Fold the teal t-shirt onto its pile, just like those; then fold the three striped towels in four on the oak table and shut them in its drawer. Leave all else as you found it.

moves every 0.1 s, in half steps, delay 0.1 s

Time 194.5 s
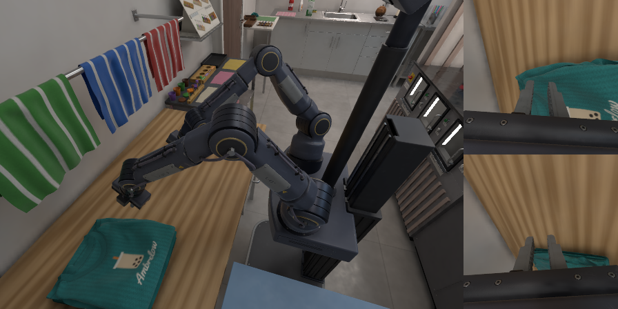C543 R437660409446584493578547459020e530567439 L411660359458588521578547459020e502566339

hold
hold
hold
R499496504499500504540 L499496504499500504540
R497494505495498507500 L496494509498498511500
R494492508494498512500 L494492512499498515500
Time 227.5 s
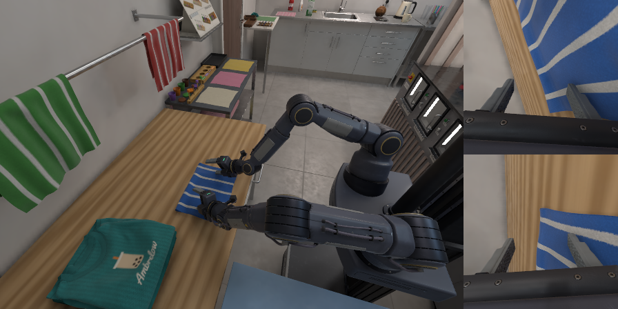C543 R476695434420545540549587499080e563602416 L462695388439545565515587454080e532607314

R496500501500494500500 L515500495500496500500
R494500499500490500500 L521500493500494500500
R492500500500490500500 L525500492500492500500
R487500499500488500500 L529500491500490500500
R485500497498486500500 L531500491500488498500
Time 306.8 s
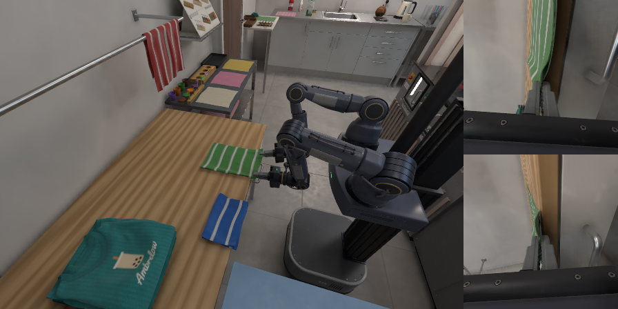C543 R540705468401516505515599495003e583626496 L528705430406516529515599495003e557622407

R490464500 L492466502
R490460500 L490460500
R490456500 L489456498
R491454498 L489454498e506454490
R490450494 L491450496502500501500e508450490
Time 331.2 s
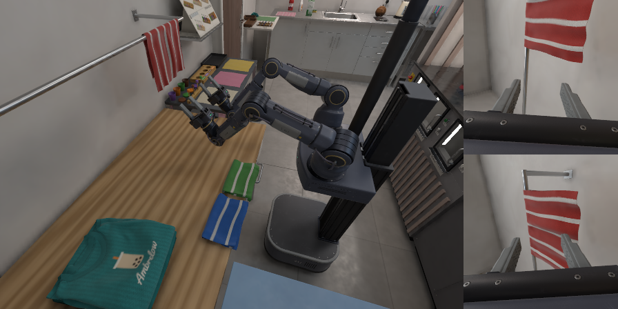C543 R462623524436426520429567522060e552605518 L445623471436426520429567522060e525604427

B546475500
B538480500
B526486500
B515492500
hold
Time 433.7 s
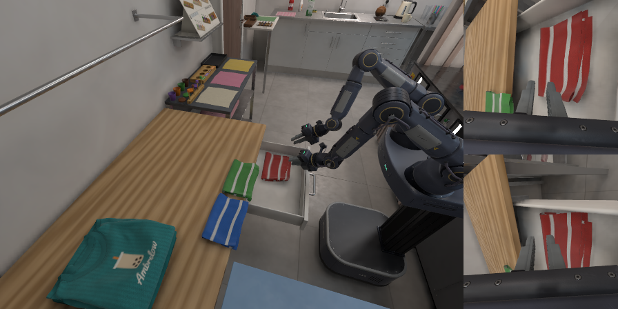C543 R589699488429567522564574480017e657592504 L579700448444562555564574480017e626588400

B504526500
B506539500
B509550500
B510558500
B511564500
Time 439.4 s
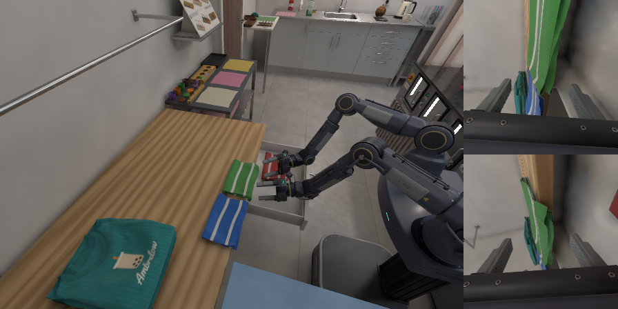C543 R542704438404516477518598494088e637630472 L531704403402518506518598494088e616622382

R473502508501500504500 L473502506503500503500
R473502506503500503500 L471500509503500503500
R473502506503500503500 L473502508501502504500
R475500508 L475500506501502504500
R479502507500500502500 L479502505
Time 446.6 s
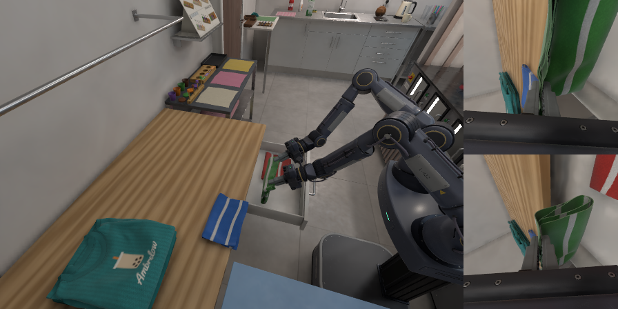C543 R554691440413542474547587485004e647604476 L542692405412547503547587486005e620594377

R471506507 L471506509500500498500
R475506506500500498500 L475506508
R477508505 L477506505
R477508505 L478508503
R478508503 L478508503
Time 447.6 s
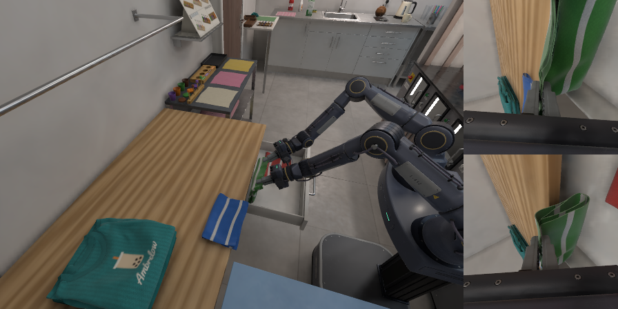C543 R542696443413543474548587485004e643612475 L530696408413548503548587485005e614602376

hold
hold
hold
hold
hold
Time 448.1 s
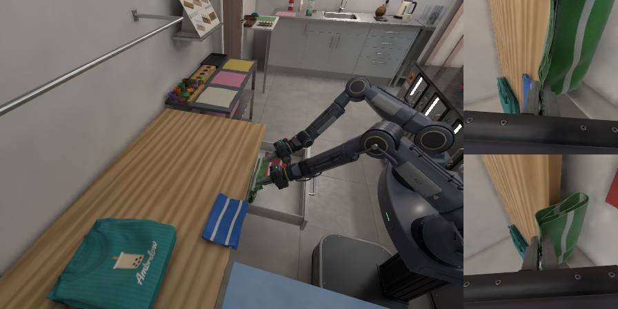C543 R542696443413543474547587485004e643612475 L530696408413549504548586485005e614602375

hold
hold
hold
hold
hold
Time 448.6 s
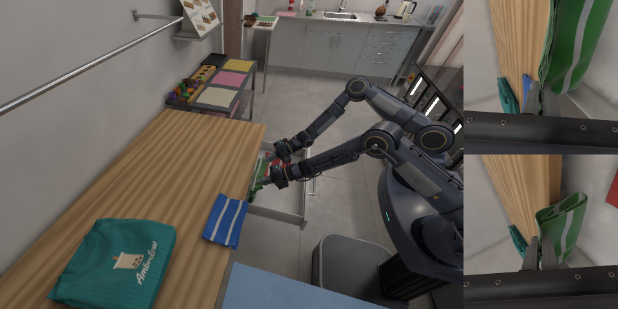C543 R542696443413543474547587485004e643612475 L530696408413549503548586485005e614602375

hold
hold
hold
hold
hold
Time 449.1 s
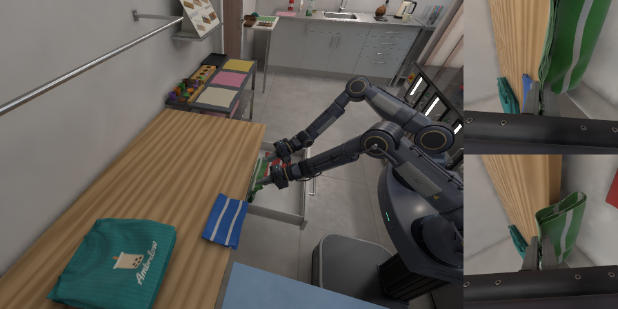C543 R542696443413543474547587485004e643612475 L530696408413549503548586485005e614602375

R498506499 L500506498
R496514501 L498514500
R496520501 L496522501
R498522500e499528504 L496524501
R500526500500500498500 L500526500
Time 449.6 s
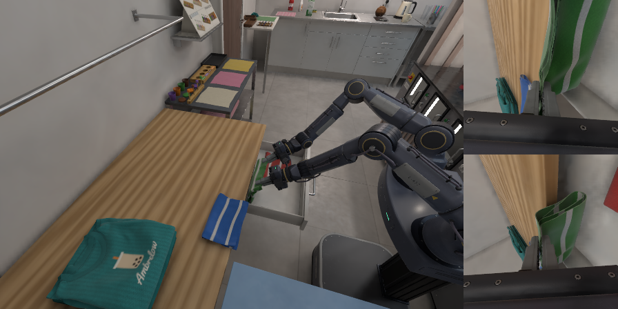C543 R541698444413543474548587485004e642615475 L530698409413549503548586485005e613605376

R504530499499500496500 L504528499500500498500
R510532498499500494500 L510532498499500496500e500526508
R517534492499500494500 L517534494498500492500
R522532491498500492500 L523532493498500492500
R526530490498500490500 L526530490498500490500
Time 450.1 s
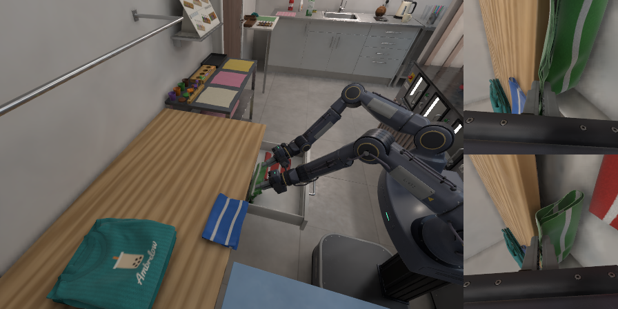C543 R542706444415545474550585484004e642621476 L531706409414551503550585484005e613610377

R532528488498500490500 L532530486496500491500
R538526485496500491500 L535528484496500491500
R540524485496500491500 L540524485498500490500
R539522483498500490500 L540520485498500490500
R540520485497500488500 L540520485495500489500
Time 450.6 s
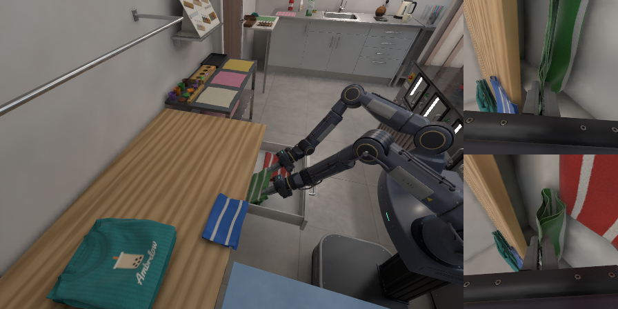C543 R550714441419551472557580482004e643622476 L539714406418558502557580482005e613611378

R540518485496500484500 L540520485494500485500
R538516485494500485500 L538516485494500485500
R537512483494500485500 L538512485496498484500
R534508486494500485500 L534508486494498485500
R530504487496500484500 L530504487494500485500
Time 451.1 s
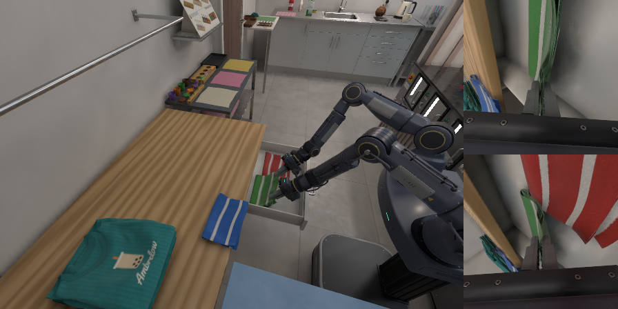C543 R560719438425560471566572479004e643619477 L549719404426567499566573480005e613608377

R526502490497498486500 L526502490495500487500
R522500489495498489500 L522500491497500488500
R521500491495500489500 L521502491497500488500
R517498492497500488500 L517500492497500488500e497492495
R513498493498500490500 L513500493498500490500e497492495
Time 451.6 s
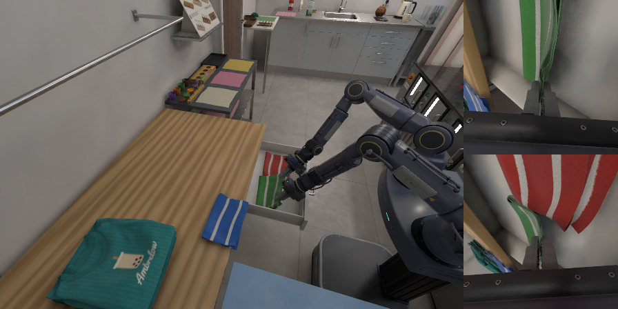C543 R566720437433567468574564477004e646617478 L555720402434575497574564477005e612605375

R511498493499500494500 L511498493496500493500e494494493
R509500494499500496500 Le492500494
hold
R501498498
hold
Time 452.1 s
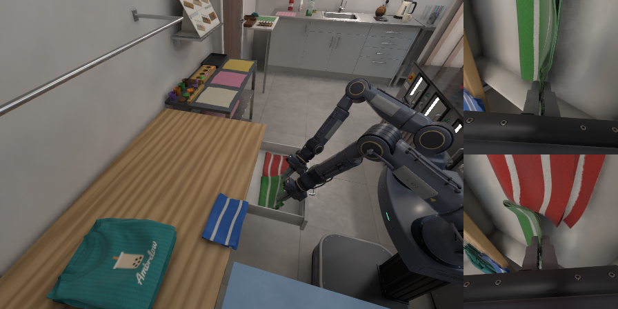C543 R569720436436570468577559477004e646616478 L557720401438578495577559476005e612603374

hold
hold
R501498498500500500513 L501500498502500500513
hold
L501498498500500500500
hold
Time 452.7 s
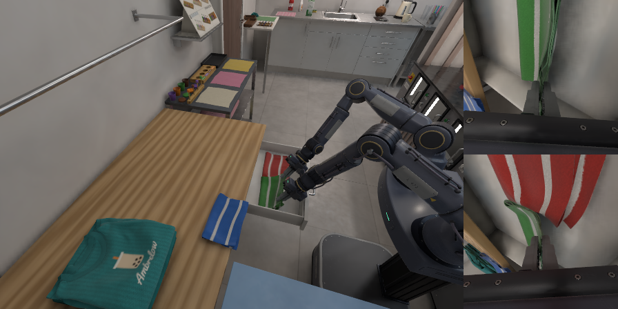C543 R569720436436570467577560477009e647616479 L557720401438578496577560477007e611603374

hold
hold
hold
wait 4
R503496497 L503496497
R507492496500500502500 L507492496500500502500
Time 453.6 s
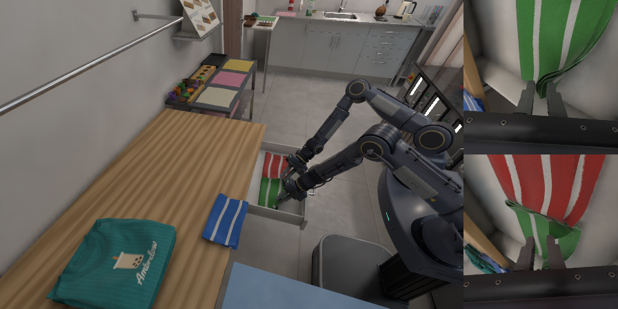C543 R569720436436570467577559477017e647616479 L557720401438578495577559476018e611603374

R511486493 L511486493
R515480492501500504500 L513482493501500504500
R516476490501500504500 L515476492501500504500
R517474492501500506500 L519474494503500505500
R519470492504500507500 L521470491504500507500
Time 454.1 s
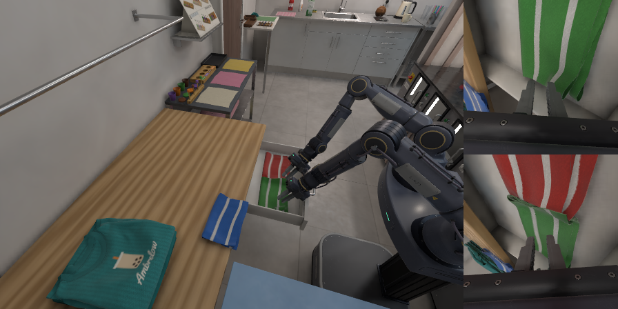C543 R571717435435569468576561477017e646611477 L559717400437577496576561477018e614600374

R521468491504500509500 L521468491502500510500
R516464490504500509500 L517466492502500510500
R511466493503500512500 L509466494505500511500
R503466495503500512500 L503466495505500513500
R500466498505500513500 L501466498505500513500
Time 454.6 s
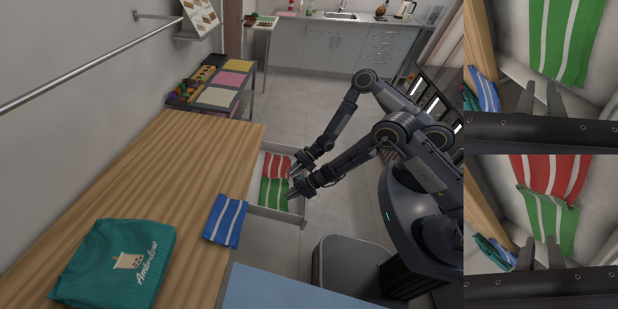C543 R575709434429564469570568478017e646602474 L564709399430572498570568478018e619593375

R499468496505500513500 L499468496505500513500
R499470496505500513500 L497470497505500511500
R497472497505500511500 L499474494503500512500
R497474495504500509500 L499474494502500510500
R499478494502500508500 L499480494502500508500
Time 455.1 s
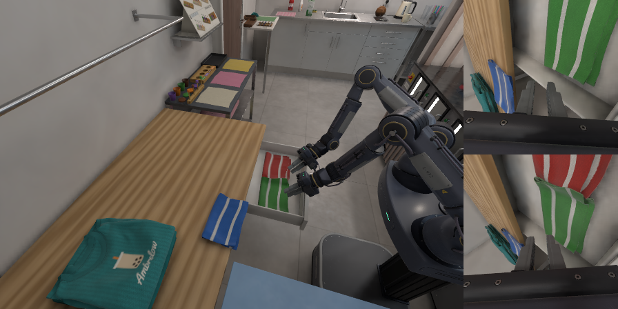C543 R575701433423557472563576481017e647598473 L563701398423564501562576481018e623590376

R499484494501500506500 L497482497503500505500
R499490496501500504500 L499490496501500504500
hold
hold
hold
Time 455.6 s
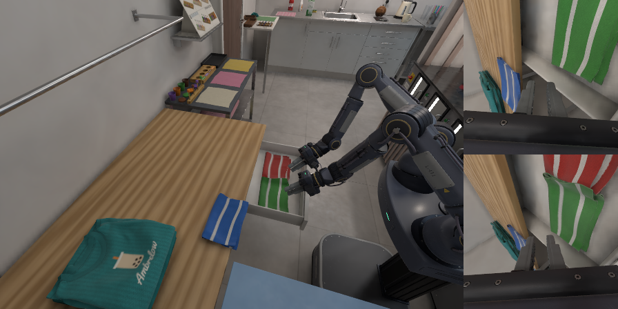C543 R574698433420553472559579482017e647596472 L563698398420560501559579481018e624588376

R495496487502502501540e491502496 L493496487502500501540
R486494476505504503540e478500485 L486494476503500503540
R480492466505504505540e465496471 L480492466503502505540
R477490462505506505540e458496462 L479492462503504505540
R474488459505508505538 L475490456505504505540
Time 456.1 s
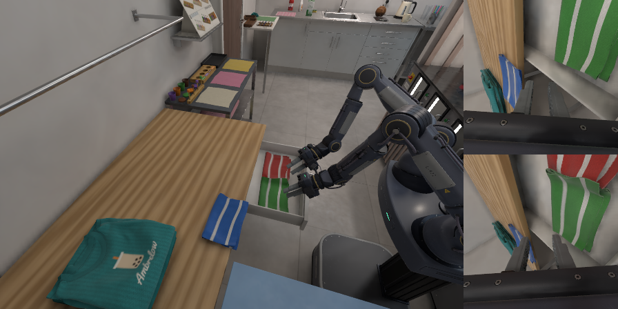C543 R572697429419553475557580482042e643596469 L560697394419558502557580482029e623588374

R471490455507508504500 L471490453506504507537
R469492454508510506500 L468492450506504507500
R466492452510510506500 L467492448506504507500
R465492449510510506500 L466492444506506509500
R463490445510510508500 L464490443506506509500e461506466
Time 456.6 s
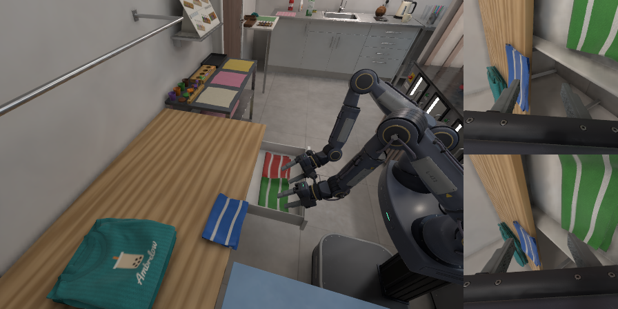C543 R564695418415550484552584483080e632595456 L553695382416554508552584484069e615587368

R463492445508512508500 L462494441506506509500e461508464
R462492443510512508500 L460492442506506509500
R461492447510512508500 L462494441506506509500
R461494446510512508500e466516432 L460494442507506511500
R461496446510512508500e469522435 L460496442506506509500
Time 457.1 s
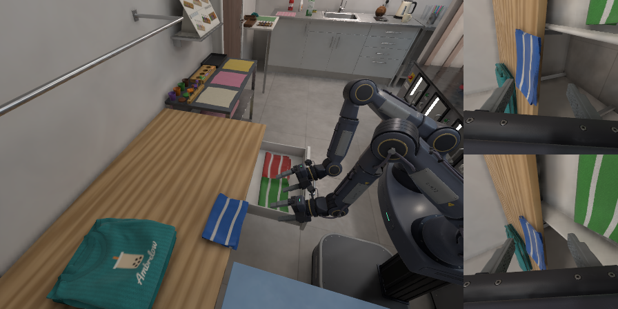C543 R555693404410544497544588485080e621597437 L543693367413546515544588485080e605588357

R463496445510512508500 L460496444508506508500
R463496449510512508500 L461494446509504510500
R464498451508510508500 L461496446507504511500
R460502452509510510500 L459502448505506511500e469528464
R459508454509510512500 L456508451507506513500
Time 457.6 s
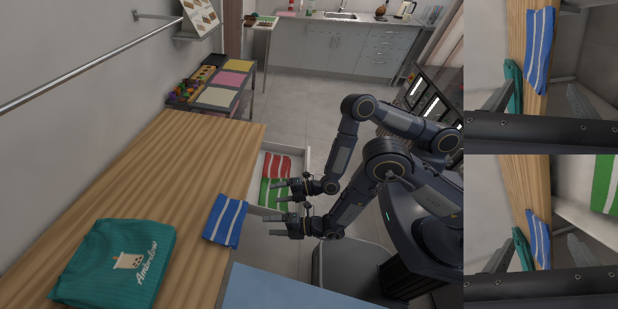C543 R546693392408538508537592488080e615602419 L534693354410539521537592489080e595593344

R456516459509510512500 L453516458507506513500
R455522467507510513500 L454522461507504513500
R460524477507510513500 L459524473505504511500
R466524485505508511500e491564471 L465524483505504511500
R470524497505504511500e496554482 L470524495503502512500
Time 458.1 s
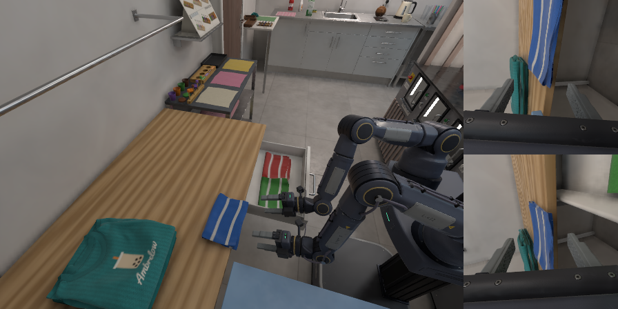C543 R533698380406527520526596492080e612616404 L522697342408527527526596492080e588605335

R474524502504500509500e497550486 L473526500503500512500
R477524505504500509500 L477524505504500509500
R481518508502500508500 L481518508504500507500
R491512506 L489510507
hold
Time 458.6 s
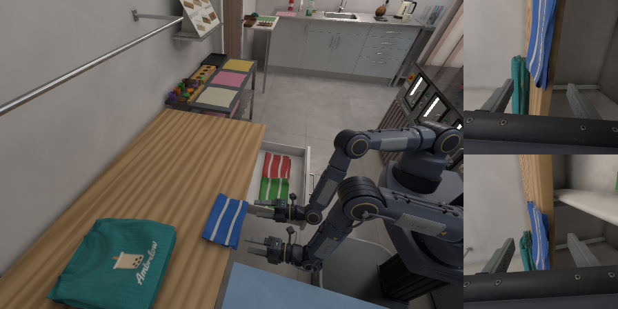C543 R526704380404518523517598495080e611628400 L514704341406518529517598495080e584617333

R502498501
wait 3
R502498501 L502498501
R503498503 L503498503
hold
R503498503
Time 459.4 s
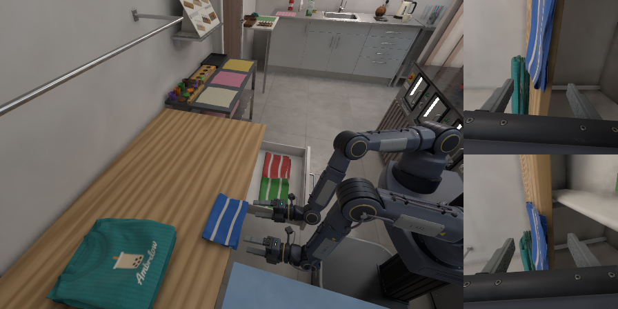C543 R526704381404518522517598495080e611629401 L514704342406517529517598495080e584618333

hold
hold
R495498503500500502500 L497498503
R487498505 L489500507500500502500
R481500508501500504500 L481500508501500504500
R478500511 L476500512e499518506
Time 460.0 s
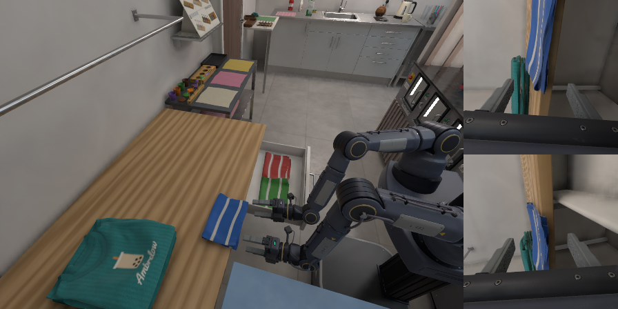C543 R524704381404517522516599495080e611630401 L513704342406517529516599495080e584618334

R474502512501500504500 L472500513501500504500e500520508
R472500513501500504500 L472500513501500504500
R474502510 L474502510501500504500
R476500510501500504500 L476500510
R481500508 L479500509500500502500
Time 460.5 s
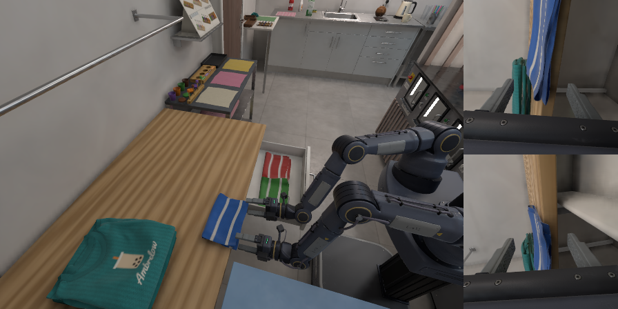C543 R517705384404514523513599496080e611635400 L505705345405514529513599496080e584622334

R485500508 L485498508500500502500
L493500506500500502500
R499500502
R500496502500500502500
L502496500
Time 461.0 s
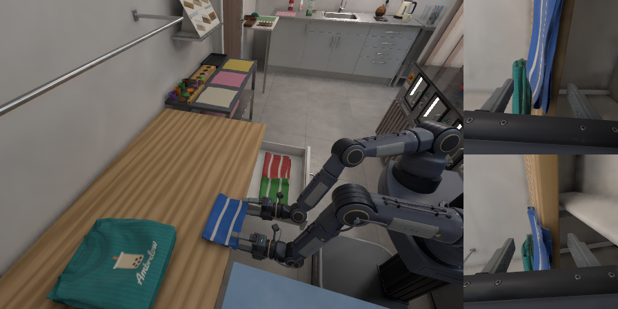C543 R513706385403513523512599496080e612638400 L502706346405512529512599496080e584625334

hold
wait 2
R502498501500500500460 L502496501500500500460
R502498501500500500460 L502496501500500500460
R504498501500500500460 L502498501500500500460
R504498501500500500460
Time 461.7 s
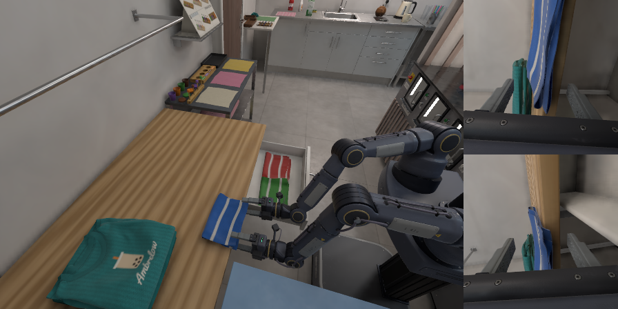C543 R513706385403512523512599496073e612638400 L502706346405512529512599496080e584624334

R502498501500500500460 L502498501500500500460
R500496502500500500460 L502496501500500500460
R502498501500500500460 L502496501500500502460
L500494502500500502460
hold
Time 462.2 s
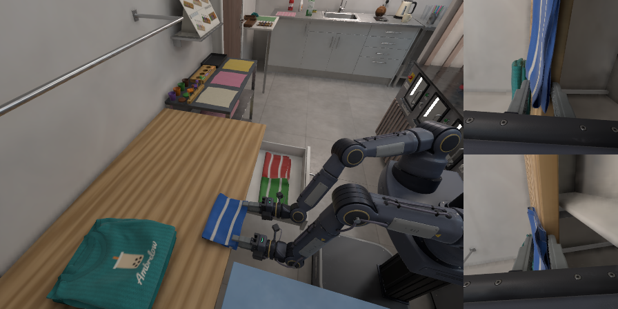C543 R514706385403513523512599496021e612638400 L502706346405513529512599496032e584625334

hold
R500496500
hold
L499494502
R504498499
L500494502
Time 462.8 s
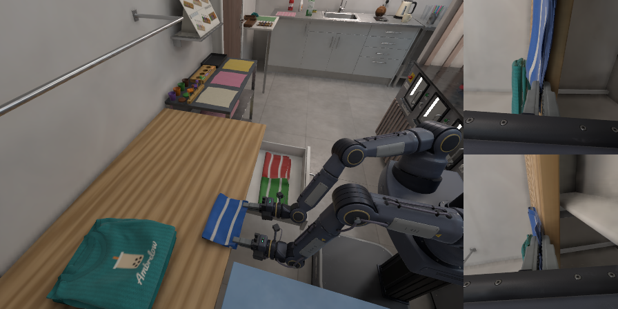C543 R514706385403513523512599496004e612638400 L502706346405512529512599497004e584625334

R506498501 L502494500
R508498500 L504496499
L506498499
R508498498 L508500498
L508498500
